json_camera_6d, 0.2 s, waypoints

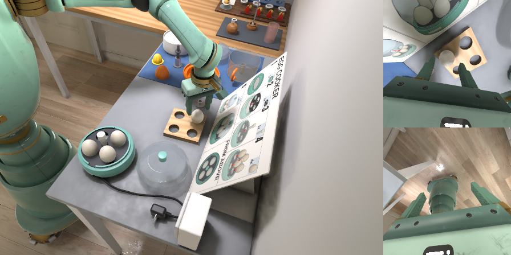R -531 185 526, -7 62 78, -74 49 -45, 110. L 22 -64 794, -7 61 79, -90 30 -31, 57. Base. Camera 1517, 7 -62 -78
{"right": {"position": [-0.531, 0.185, 0.526], "rotation": [0.664, 0.614, -0.427, -0.745, 0.492, -0.451], "gripper": 0.110}, "left": {"position": [0.022, -0.064, 0.794], "rotation": [0.426, 0.730, -0.534, -0.902, 0.300, -0.310], "gripper": 0.057}, "base": [0.000, 0.000, 0.000]}

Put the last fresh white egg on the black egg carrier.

{"right": {"position": [-0.531, 0.185, 0.526], "rotation": [0.664, 0.614, -0.427, -0.745, 0.492, -0.451], "gripper": 0.110}, "left": {"position": [0.021, -0.045, 0.816], "rotation": [0.426, 0.729, -0.536, -0.902, 0.301, -0.309], "gripper": 0.057}, "base": [0.000, 0.000, 0.000]}
